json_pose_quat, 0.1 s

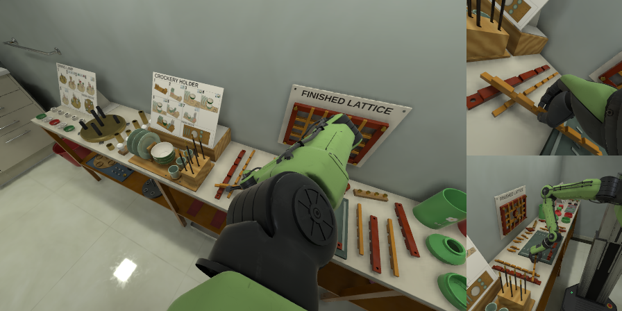R 209 -483 57, 2 -4 -100, 34 -94 5, 7, tips 15 36 124, 23 58 125, 6 57 125, -10 36 63. Base. Head -65 48. Camera 84 -72 746, 28 -61 -74, -91 -42 0
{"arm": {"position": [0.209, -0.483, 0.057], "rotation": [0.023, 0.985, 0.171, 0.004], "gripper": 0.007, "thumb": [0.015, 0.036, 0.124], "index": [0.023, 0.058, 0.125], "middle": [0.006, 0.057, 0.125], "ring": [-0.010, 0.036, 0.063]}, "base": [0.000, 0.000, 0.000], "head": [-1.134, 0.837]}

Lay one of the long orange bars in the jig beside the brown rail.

{"arm": {"position": [0.164, -0.475, 0.059], "rotation": [0.037, 0.998, 0.058, 0.001], "gripper": 0.000, "thumb": [0.017, 0.053, 0.118], "index": [0.022, 0.049, 0.122], "middle": [0.006, 0.048, 0.121]}, "head": [-1.131, 0.838]}
